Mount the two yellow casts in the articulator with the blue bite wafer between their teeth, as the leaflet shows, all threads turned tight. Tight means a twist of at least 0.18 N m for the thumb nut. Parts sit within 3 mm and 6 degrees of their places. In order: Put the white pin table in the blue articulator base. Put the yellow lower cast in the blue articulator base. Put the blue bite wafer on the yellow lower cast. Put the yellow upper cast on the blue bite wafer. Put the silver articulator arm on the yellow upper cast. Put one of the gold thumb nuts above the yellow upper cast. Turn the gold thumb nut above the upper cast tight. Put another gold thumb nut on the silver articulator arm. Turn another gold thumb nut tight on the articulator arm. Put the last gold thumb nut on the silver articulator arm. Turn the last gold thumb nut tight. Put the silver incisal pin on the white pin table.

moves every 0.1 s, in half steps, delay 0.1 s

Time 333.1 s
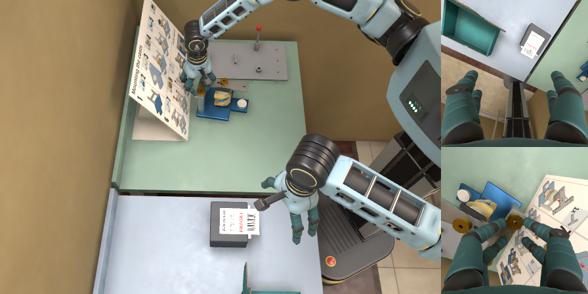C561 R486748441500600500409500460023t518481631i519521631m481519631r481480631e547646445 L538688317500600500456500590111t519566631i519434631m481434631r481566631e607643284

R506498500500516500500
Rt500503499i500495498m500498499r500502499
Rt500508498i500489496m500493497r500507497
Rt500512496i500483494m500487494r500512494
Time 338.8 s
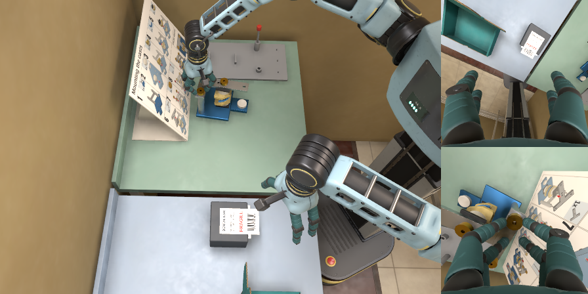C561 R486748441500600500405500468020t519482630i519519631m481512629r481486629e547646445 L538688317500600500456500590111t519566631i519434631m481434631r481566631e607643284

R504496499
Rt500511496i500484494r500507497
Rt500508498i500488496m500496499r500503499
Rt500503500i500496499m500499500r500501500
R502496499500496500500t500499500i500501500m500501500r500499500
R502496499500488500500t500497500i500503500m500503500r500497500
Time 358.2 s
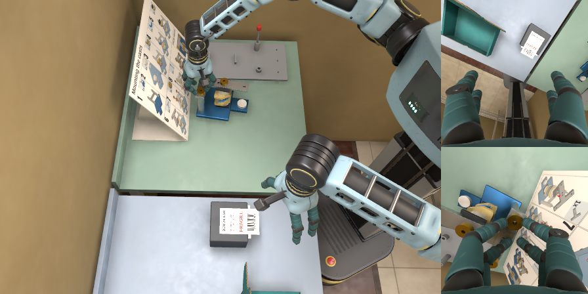C561 R486748441500600500405500468019t518483631i519519631m481507627r481492627e547645445 L538688317500600500456500590111t519566631i519434631m481434631r481566631e607644284

hold
R502498499500498500500t500506498i500491497m500498499r500502499
R502498499500496500500t500499500i500500499m500501500r500499500
R502498499500490500500t500498500i500502500m500502500r500498500
R501498498500484500500t500496500i500504500m500504500r500496500
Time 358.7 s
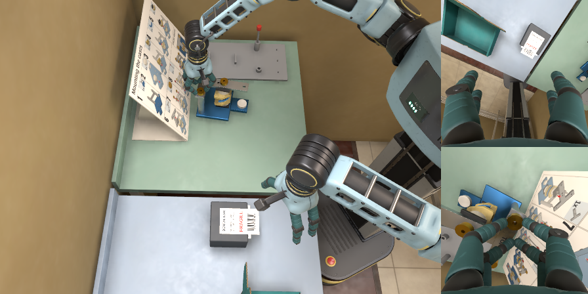C561 R486748441500600500406500467022t518482631i519520631m481507627r481492627e547646445 L539688317500600500456500590111t519566631i519434631m481434631r481566631e607644284

R501498498499480502500t500494500i500506500m500511502r500491502
R501496498499480502500m500513503r500489503
Rt500497500i500502500m500512503r500489503
Ri500499500m500508502r500492502
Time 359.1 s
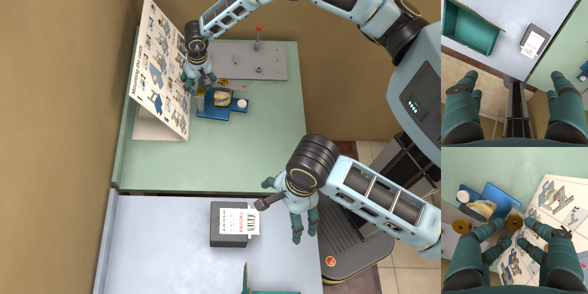C561 R486748441500600500410500457033t518476631i519525631m481516629r481484629e547646446 L538688317500600500456500590111t519566631i519434631m481434631r481566631e607644284

Rm500505501r500494501
Rm500503501r500496501
hold
hold
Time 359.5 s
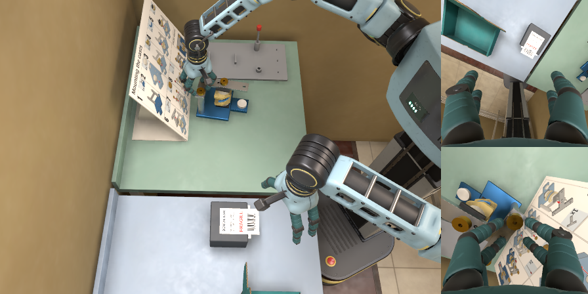C561 R486748441500600499410500456031t518476631i519524631m481523631r481477631e547646446 L538688317500600500456500590111t519566631i519434631m481434631r481566631e607644284

R504498499502502501500t500505500i500495500m500495500r500504500
R504500499502506501500m500495500
R506498500500516500500t500505500i500495500m500495500
R506498500500524500500t500505500i500495500m500495500r500504500
R506498500500522500500t500505500i500501500m500496500r500504500
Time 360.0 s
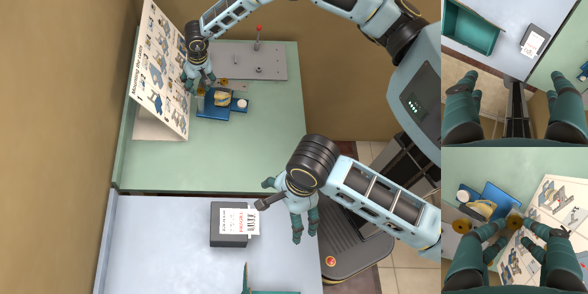C561 R486748441500600500407500463023t518481631i519520631m481518631r481481631e547646445 L538688317500600500456500590111t519566631i519434631m481434631r481566631e607644284

R506498500500514500500t500499500i500501500
Rt500502499i500496499m500498499r500501500
Rt500506498i500488497m500493498r500506498
R502498499t500511496i500483494m500487494r500512495
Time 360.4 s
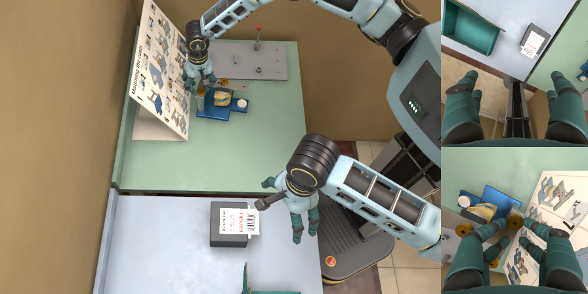C561 R486749441500600500405500469021t518482631i519520631m481514630r481484630e547645445 L539688317500600500456500590111t519566631i519434631m481434631r481566631e607644284

Rt500512496i500482493m500486494r500514494
Rt500512496i500482493
Rm500494498r500506498
hold
Rt500509498i500487496m500496499r500504499
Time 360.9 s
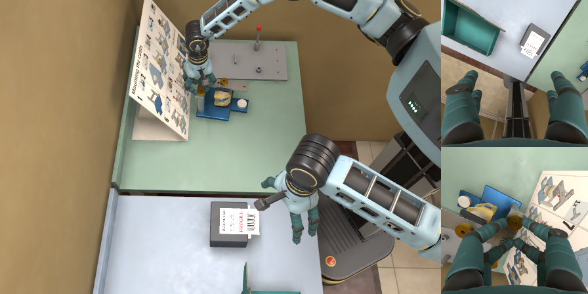C561 R486749441500600500405500469019t518483631i519518631m481505627r481492628e547645445 L539688317500600500456500590111t519566631i519434631m481434631r481566631e607644284

R502496499500498500500t500503499i500495499m500499499r500501499
R502496499500496500500t500499500i500501500m500501500r500499500
R502498499500490500500t500497500i500503500m500503500r500497500
R501498498500484500500t500495500i500505500m500505500r500495500
R501498498500480500500t500494500i500506500m500512502r500490502
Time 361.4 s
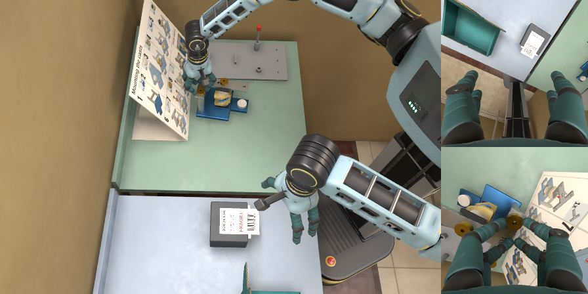C561 R486748441500600500407500464025t518479631i519521631m481508627r481490628e547646445 L539688317500600500456500590111t519566631i519434631m481434631r481566631e607644284

R501498498500480500500t500496500i500503500m500513503r500489503
Rt500499500m500512503r500490503
Rm500508502r500493502
Rm500505501
